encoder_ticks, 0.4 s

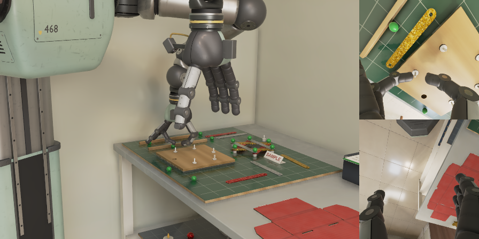R joints 119 11 -113 97 -70 27 85, 513 -21 308, 0 0 -100, 0 100 0, 126, tips 0 -75 145, 23 74 147, 0 74 147, -23 74 147. L joints 85 35 131 131 61 -28 -56, 85 478 46, 0 1 -100, 97 25 0, 19, tips 0 19 129, 23 -102 130, 0 -17 131, -23 -102 130. Torso joints 831. Base. Camera 948 -688 487, -58 78 -24, 81 59 0
3407,2172,758,3147,1257,2352,3010,126,0,-75,145,23,74,147,0,74,147,-23,74,147,3020,2451,3540,3535,2743,1734,1416,19,0,19,129,23,-102,130,0,-17,131,-23,-102,130,831,0,0,2048

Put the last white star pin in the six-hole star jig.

3407,2172,759,3147,1257,2352,3010,126,0,-75,145,23,74,147,0,74,147,-23,74,147,3062,2429,3446,3412,2744,1857,1540,19,0,19,129,23,-103,129,0,-18,131,-23,-102,129,831,0,0,2048
